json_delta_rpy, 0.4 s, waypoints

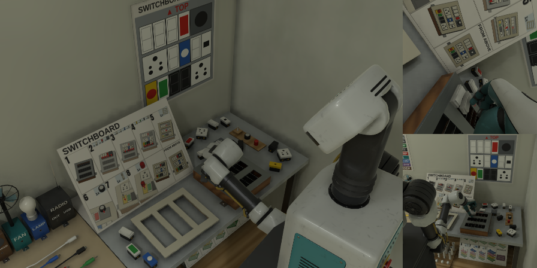R 506 -302 78, -3 -45 -89, 99 -12 3, 36, tips 15 12 125, 13 83 125, 6 43 73, -10 41 63, -21 39 58. Base. Camera -114 526 1051, 50 -60 -63, -76 -65 0

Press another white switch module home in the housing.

{"arm": {"position": {"x": -2.6, "y": -0.5, "z": -15.4}, "rotation": {"roll": 0.2, "pitch": 1.3, "yaw": -0.1}, "grip": 0.37, "thumb": {"thumb_x": -0.8, "thumb_y": -0.7, "thumb_z": 0.0}, "index": {"index_x": 4.0, "index_y": -4.3, "index_z": 0.4}, "middle": {"middle_x": 0.0, "middle_y": 0.2, "middle_z": 0.1}, "ring": {"ring_x": 0.0, "ring_y": 0.0, "ring_z": 3.0}, "little": {"little_x": 0.0, "little_y": 0.2, "little_z": 1.5}}, "base": {"forward": -0.1, "left": 0.7, "turn_left": 0.0}}
